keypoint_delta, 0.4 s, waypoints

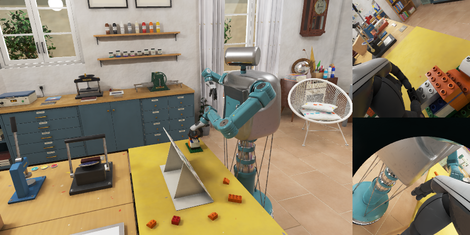R 294 465 1851, -1 100 0, 25 0 -97, 96, tips 15 -12 123, 21 106 124, 4 106 125. L 106 657 1426, -1 100 4, 98 0 18, 16, tips 17 -25 107, 17 -67 108, 6 -45 63. Base. Camera 756, -2 33 95, 100 5 0

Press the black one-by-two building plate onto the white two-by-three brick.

R500500500t500500500i500500500 L507504474471493548500492554t500495498i501506497m500500500 B500500500
